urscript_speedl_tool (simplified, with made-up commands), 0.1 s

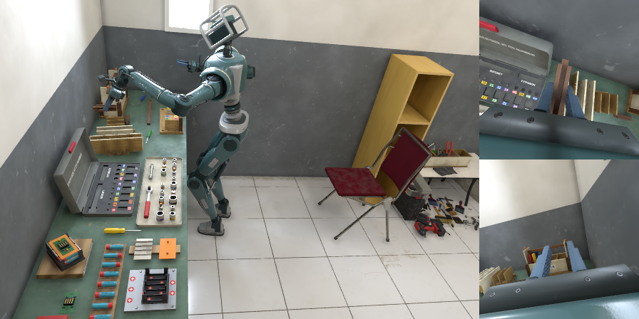R -327 855 2400, -96 -20 -17, -17 0 99, 31. L -559 827 1580, -48 87 -12, -24 0 97, 23. Base. Camera 1143, 6 56 83, 99 -11 0

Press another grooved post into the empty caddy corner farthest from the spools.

right: speedl(in_tool([0.000, 0.000, 0.000, 0.00, 0.00, 0.00]), a=5)
right: rq_move(183)
left: speedl(in_tool([0.000, 0.000, 0.000, 0.00, 0.00, 0.00]), a=5)
left: rq_move(255)
set_base([0.015, -0.030, 0.00])
